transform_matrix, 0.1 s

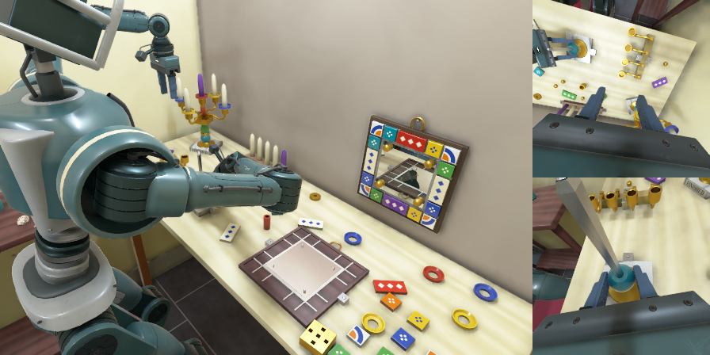R 394 138 70, -20 73 -65, 96 26 0, 42. L 420 340 336, 0 0 -100, 0 100 0, 55. Base. Camera -93 -714 707, 57 63 -53, 74 -67 1
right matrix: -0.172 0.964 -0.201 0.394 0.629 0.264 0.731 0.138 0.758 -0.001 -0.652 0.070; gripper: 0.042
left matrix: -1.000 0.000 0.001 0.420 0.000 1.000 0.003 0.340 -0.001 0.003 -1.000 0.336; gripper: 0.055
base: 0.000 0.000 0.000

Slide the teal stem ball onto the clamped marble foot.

right matrix: -0.172 0.965 -0.198 0.394 0.629 0.263 0.732 0.138 0.758 0.001 -0.652 0.054; gripper: 0.037
left matrix: -1.000 -0.001 0.000 0.420 -0.001 1.000 0.003 0.340 0.000 0.003 -1.000 0.336
